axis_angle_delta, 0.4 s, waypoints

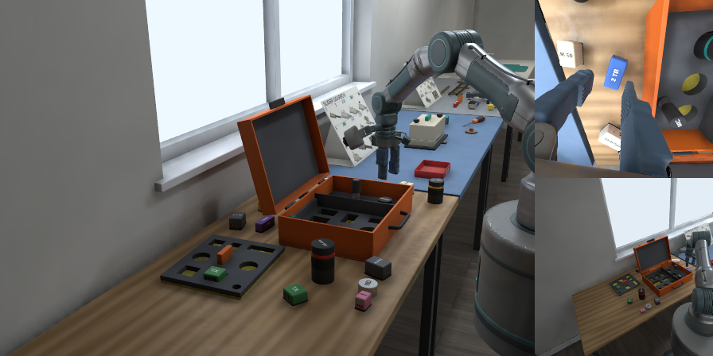R 614 -404 95, 1 0 -100, 20 98 0, 47. Base. Camera -122 1194 685, 58 -75 -32, -80 -60 -3

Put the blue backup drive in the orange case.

position: -0.2 0.0 -6.2; rotation: -0.02 -0.13 -0.99 2.8
